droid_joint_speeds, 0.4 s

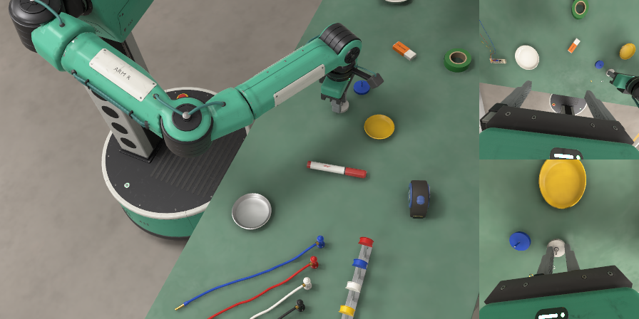R joints 75 14 -85 75 -105 88 -118, 650 -9 20, 0 0 -100, -1 -100 0, 23. L joints 82 39 -59 88 82 -116 46, 643 259 263, 0 0 -100, 0 -100 0, 110. Torso joints 640. Camera 948 -780 1149, -34 40 -85, 88 44 -15

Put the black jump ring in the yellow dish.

[0.00, 0.00, 0.00, 0.00, 0.00, 0.00, -0.01, 0.85, 0.00, 0.00, 0.00, 0.00, 0.00, 0.00, 0.00, 0.00, 0.000]
